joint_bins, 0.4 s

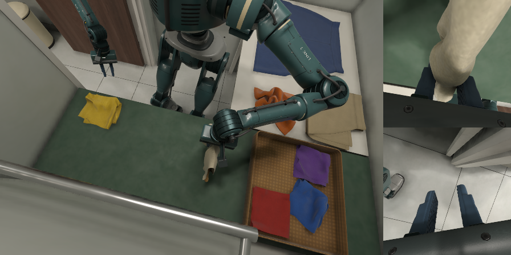R joints 25 86 -89 124 14 -35 34, 239 -355 737, 31 7 -95, 69 -70 17, 29. L joints 49 68 -57 119 76 -92 61, 376 306 916, -1 -1 -100, 24 -97 0, 26. Torso joints 420. Base. Camera 575 290 1530, -33 -13 -93, -48 88 5

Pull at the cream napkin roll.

128 128 128 128 128 128 128 66 128 128 128 128 128 129 128 52 128 128 128 128
